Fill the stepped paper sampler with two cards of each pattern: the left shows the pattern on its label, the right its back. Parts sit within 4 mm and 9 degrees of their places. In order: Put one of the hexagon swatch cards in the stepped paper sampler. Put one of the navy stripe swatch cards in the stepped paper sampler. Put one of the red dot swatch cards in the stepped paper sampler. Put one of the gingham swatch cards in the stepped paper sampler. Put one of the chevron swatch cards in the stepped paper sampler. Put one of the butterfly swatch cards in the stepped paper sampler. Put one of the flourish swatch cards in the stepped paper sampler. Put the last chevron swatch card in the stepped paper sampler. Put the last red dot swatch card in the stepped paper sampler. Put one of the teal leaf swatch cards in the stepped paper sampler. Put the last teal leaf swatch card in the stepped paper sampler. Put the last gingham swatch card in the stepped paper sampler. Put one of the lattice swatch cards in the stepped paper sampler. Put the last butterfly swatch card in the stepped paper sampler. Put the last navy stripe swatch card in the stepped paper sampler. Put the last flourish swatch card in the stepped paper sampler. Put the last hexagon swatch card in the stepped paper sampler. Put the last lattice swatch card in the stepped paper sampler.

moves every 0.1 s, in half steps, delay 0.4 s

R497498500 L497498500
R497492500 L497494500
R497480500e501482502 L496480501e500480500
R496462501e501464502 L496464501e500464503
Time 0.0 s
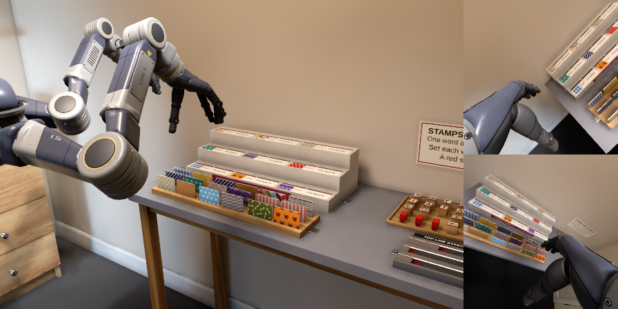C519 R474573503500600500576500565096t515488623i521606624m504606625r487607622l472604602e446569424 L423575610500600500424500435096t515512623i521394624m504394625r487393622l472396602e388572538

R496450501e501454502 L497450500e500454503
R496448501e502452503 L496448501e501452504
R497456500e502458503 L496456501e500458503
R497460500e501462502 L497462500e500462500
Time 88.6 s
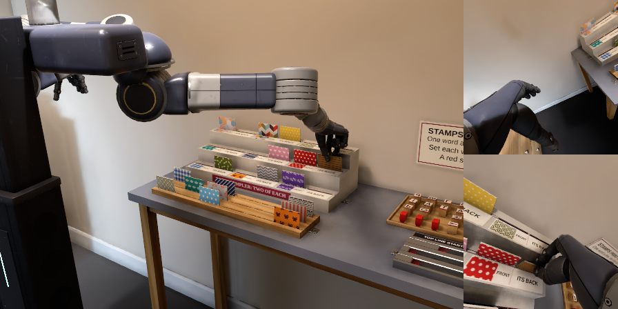C519 R568619561511599510574485565000t514537625i523550625m506554625r490541560l478540555e528549464 L366572606500600500452500412096t515512623i521394624m504394625r487393622l472396602e421525564

R477462472498494501500i500511501m500506500r500500502l500500502e494466475
R462478448497490502500m500503500r500499503e487468452
R451496432495490504500t501500499i500506499r500498503e481478437
R443508425496490505500i500500498r500499503l500500502e475488429
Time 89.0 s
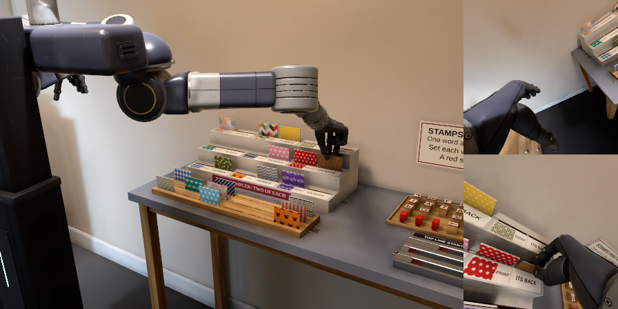C519 R567616560511599510574485566006t514535625i524554627m506557625r490541560l478540555e528548463 L366572606500600500452500412096t515512623i521394624m504394625r487393622l472396602e421525564

R441518426498490504500e473498433
R444524427497490502500r500500502e470502435
R445534431495488504500r500500501e470504442
R448540436495490504500l501499501e470512445
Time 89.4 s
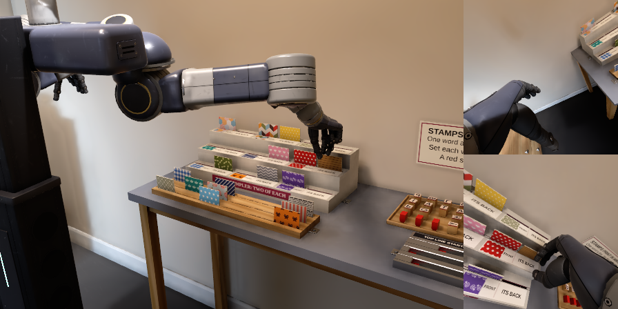C519 R559613548508599508569488571014t515532624i524562626m506561625r490540564l478540557e525542452 L366572606500600500452500412096t515512623i521394624m504394625r487393622l472396602e421525564

R458544446497492502500e475518459
R467548458497492502500
R478544474
R489534488498496501500l500500501
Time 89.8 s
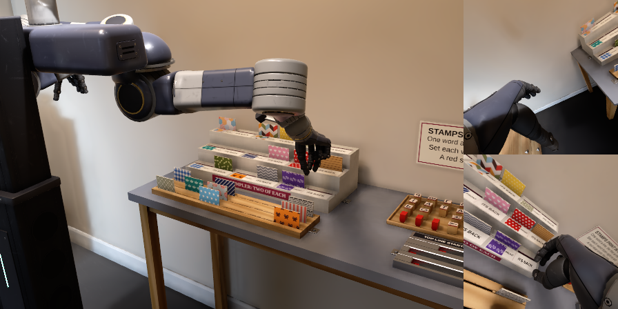C519 R547619533505600506564492577013t515532624i524561625m506560625r490540566l478540558e518542437 L366571606500600500452500412096t515512623i521394624m504394625r487393622l472396602e421525564

R495518496
hold
hold
hold
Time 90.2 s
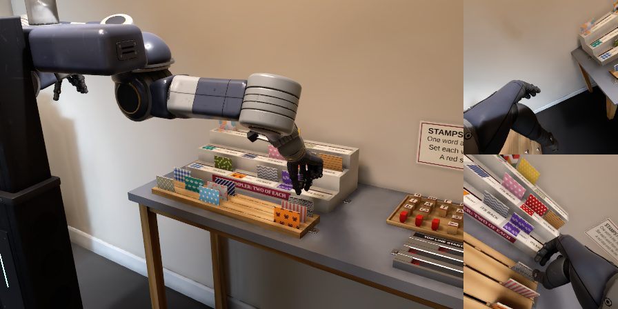C519 R541629525504600505560494580013t515532624i524561625m506560625r490540566l479539559e514547430 L366571606500600500452500412096t515512623i521394624m504394625r487393622l472396602e421525564

R499514498
R499530498
R497528500
R497518500
R497510500
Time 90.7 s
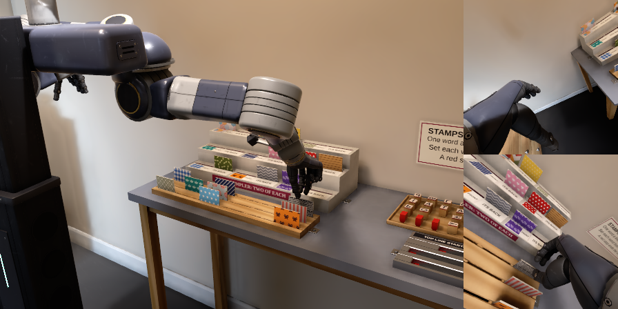C519 R541631525504600505560494580013t515532624i524561625m506560625r490540566l478539560e514549430 L366572606500600500452500412096t515512623i521394624m504394625r487393622l472396602e421525564

hold
hold
Rt500503500i500497500m500496500
Rt500504500i500496500m500495500
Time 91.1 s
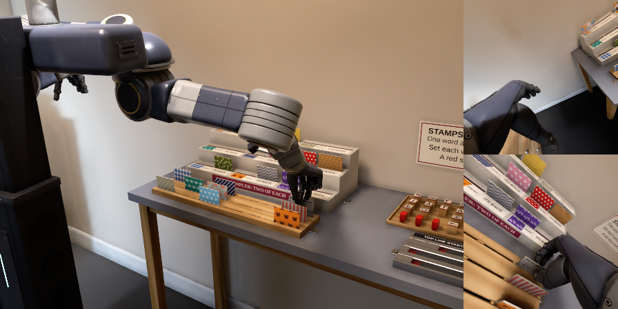C519 R541636525504600505560494580013t515532624i524561625m506560625r490540566l478539560e513554430 L366571606500600500452500412096t515512623i521394624m504394625r487393622l472396602e421525564

Rm500495500
Rt500503500i500496500m500495500
Rt500503500i500496500m500495500
Rt500503500i500496500m500496500
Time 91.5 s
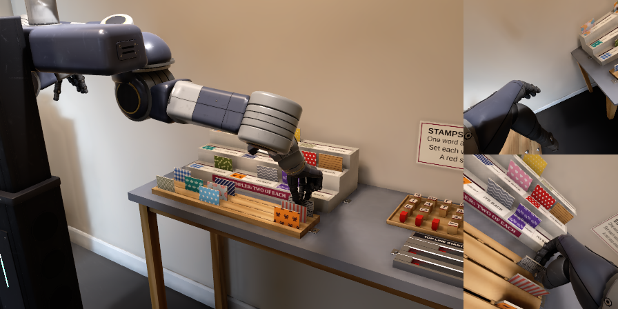C519 R541637525504600505560494580010t515534624i524560625m506558625r490540566l478539560e513555430 L366571606500600500452500412096t515512623i521394624m504394625r487393622l472396602e421525564

Rt500502500i500496500m500499500
Ri499500500m500498499
R499494498t500503498i499500499m499497498r500501498l501500498
R497480500t500505498i500499499m499496498r500500497
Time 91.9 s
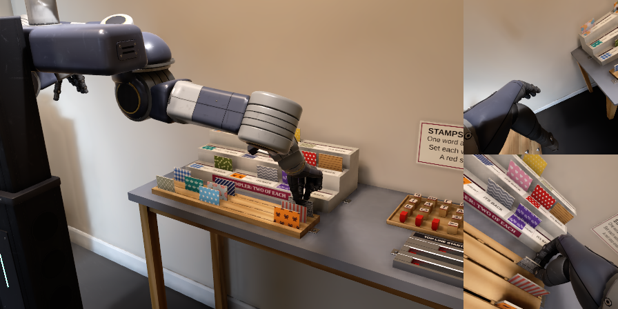C519 R541637525504600505560494580002t515537624i524555625m507553626r490540566l478539560e513555430 L366571606500600500452500412096t515512623i521394624m504394625r487393622l472396602e421525564

R494462505502500499500t500505499l501500497
R482454530500500497500m500497499r500500497e513486518
R468454561501502494500l500500498e527508540
R457460581500502493500i499498500r500501498l500501498
